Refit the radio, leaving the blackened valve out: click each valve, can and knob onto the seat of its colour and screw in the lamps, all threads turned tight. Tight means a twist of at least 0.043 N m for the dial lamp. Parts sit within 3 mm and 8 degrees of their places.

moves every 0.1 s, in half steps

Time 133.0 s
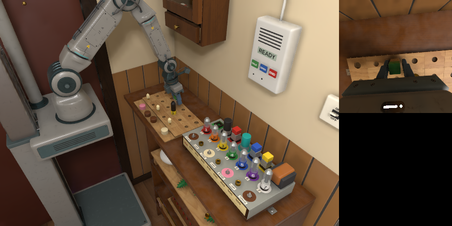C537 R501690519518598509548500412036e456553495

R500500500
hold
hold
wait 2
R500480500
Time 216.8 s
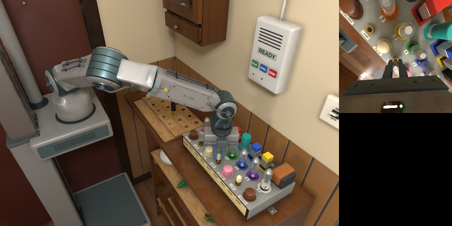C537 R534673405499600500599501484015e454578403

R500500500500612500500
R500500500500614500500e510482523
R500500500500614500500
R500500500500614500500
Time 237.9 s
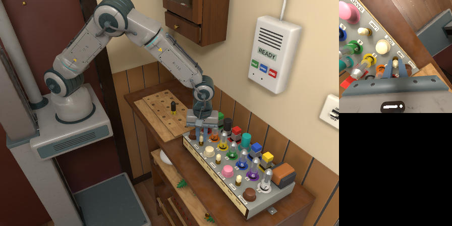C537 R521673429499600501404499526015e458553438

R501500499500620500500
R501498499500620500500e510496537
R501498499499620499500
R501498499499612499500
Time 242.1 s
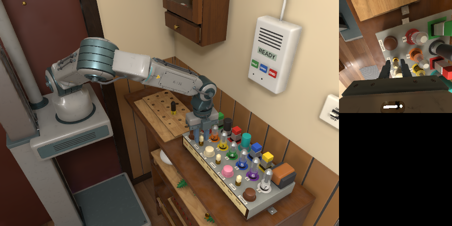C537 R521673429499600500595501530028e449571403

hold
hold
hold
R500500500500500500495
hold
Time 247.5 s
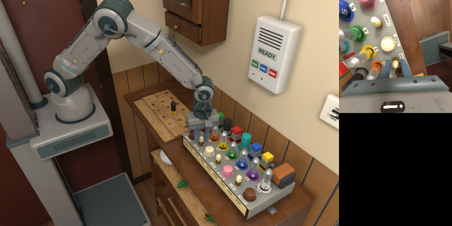C537 R521673429499600500405499470028e457554434

R499500501501388501500
R500500500501388501500e488514454
R501500499500388500500
R500500500500388500500
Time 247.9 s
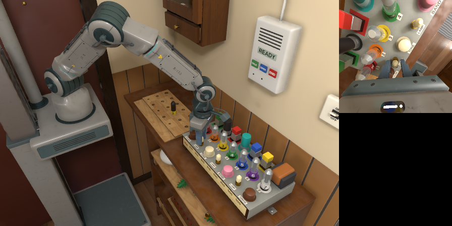C537 R521673429499600500458500409028e455556426

R499500501500386500500e489518458
R499502501500386500500
R499500499501388501500
R500500500501388501500
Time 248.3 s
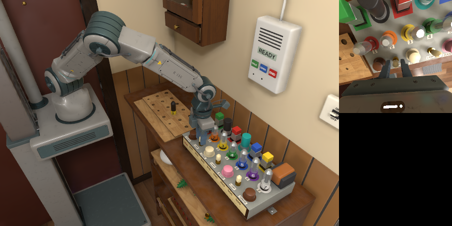C537 R521673429499600500531500405028e453560417

R500500500500388500500e489526458
R500500500500388500500
R500500500500388500500
R501500501500388500500
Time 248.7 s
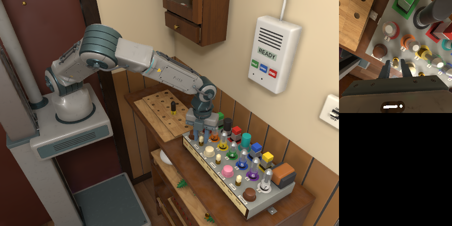C537 R521673429499600500595501469028e451565409

R499502501500388500500e490530466
R499500499501394501500
R500500500501434501500
R501500501500476500500
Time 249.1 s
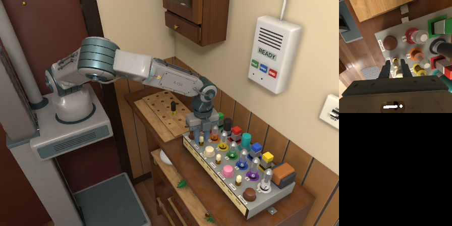C537 R521673429499600500596501529028e449571404

hold
hold
R500500500500502500495
hold
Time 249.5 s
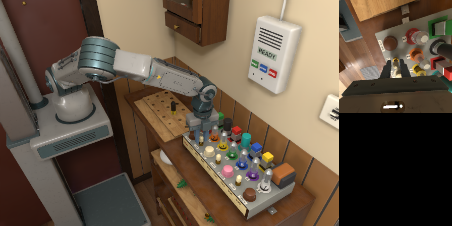C537 R521673429499600500596501529023e449571404

R500500500500500500495
hold
R500500500500500500495
hold
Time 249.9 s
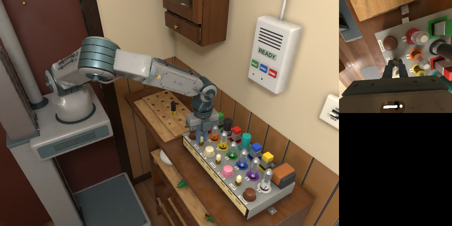C537 R521673429499600500596501530015e449571404

R497500500500500500495
hold
R497500500500508500495
R497500500500548500500
R497500500500588500500e506478522
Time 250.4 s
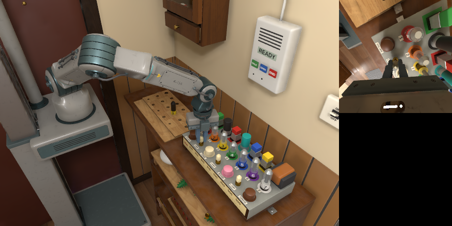C537 R521673429499600500600501507015e450569405

R497500500500608500500
R497500500500614500500
R497500500499616501500e508474536
R497500500499616501500
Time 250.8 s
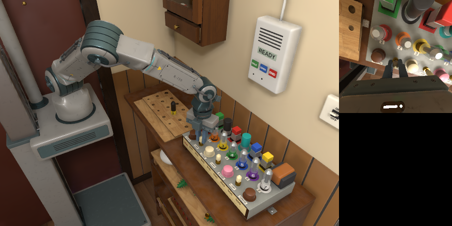C537 R521674429499600500572501430015e451564412

R497498500500614500500
R497498500500614500500e510478537
R497498500499614501500
R497498500499616501500
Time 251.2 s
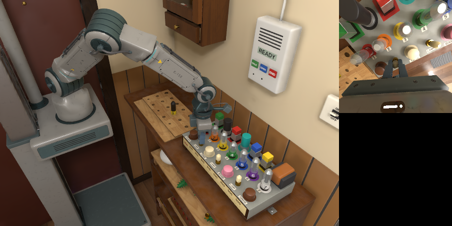C537 R521674429499600501507501400015e453559420

R497498500499616501500e511482539
R497498500500614500500
R497498500500614500500
R499498501499614501500
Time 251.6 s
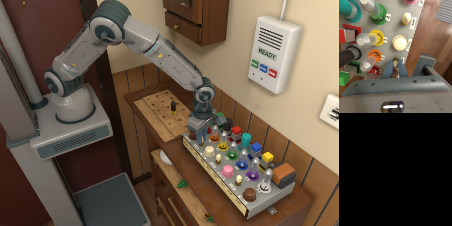C537 R521674429499600500423500437015e456556428

R499498501499614501500e511490539
R499498501500616500500
R499498501500616500500
R499498501500614500500
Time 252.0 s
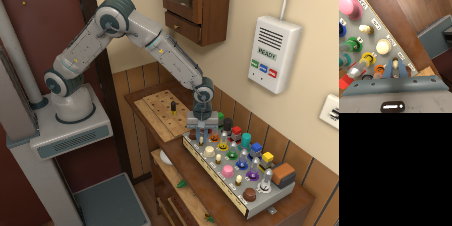C537 R521674429499600500401499517015e458554437

R499498501500612500500
R499498501500612500500e510496537
R499498501500612500500
R500498500500614500500
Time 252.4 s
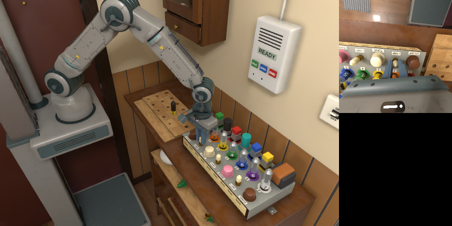C537 R521674429499600500447500585015e460553445

R500498500500614500500
R500498500500606500500
R500498500500568500500
hold
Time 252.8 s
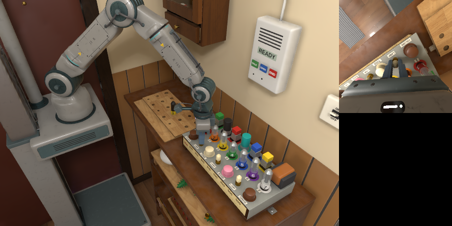C537 R521674429499600500505500600015e463553453

hold
hold
R500498500500500500513
hold
hold
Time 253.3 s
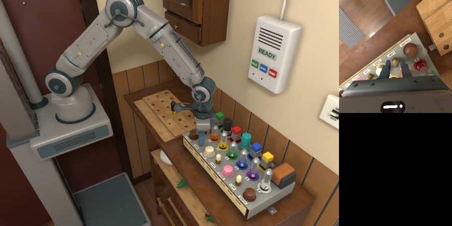C537 R521674429499600500505500600028e463553453

hold
R499492501
R499474501
R487452504500488500500
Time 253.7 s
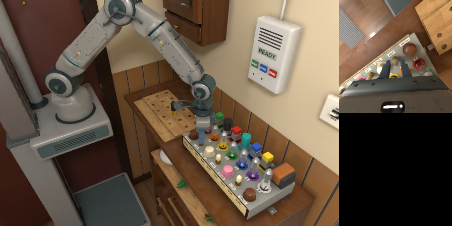C537 R521670429499600500504500600028e462552454

R469430507500468500500
R446420514500442500540
R427420521500416500540
R418430523500400500540
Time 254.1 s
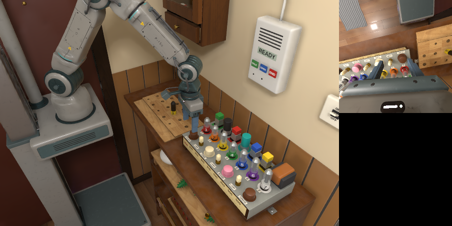C537 R511656432500600500465500594068e447539454

R418438523500396500540
R431456519501406501531e422460492
R451480515500428503500
R473498506500454503500
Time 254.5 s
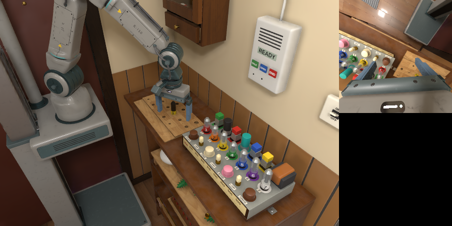C537 R495646436499600500412499548110e431530453

hold
R499502501500496500500
hold
R500500500
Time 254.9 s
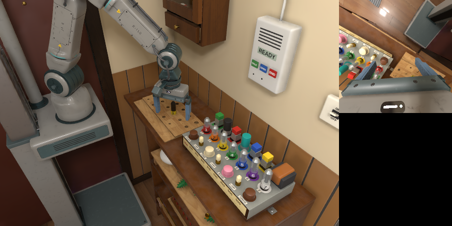C537 R495646437499600500410499543110e430530453

hold
hold
hold
hold
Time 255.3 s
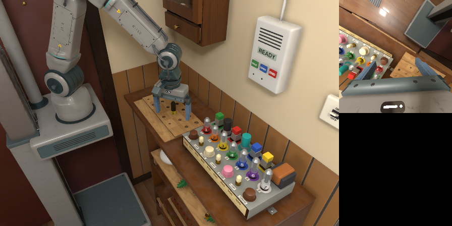C537 R495646437499600500410499543110e430530453

hold
hold
hold
hold
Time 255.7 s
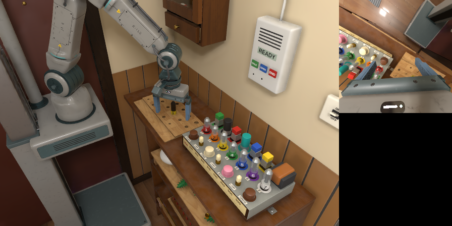C537 R495646437499600500410499543110e430530453

done
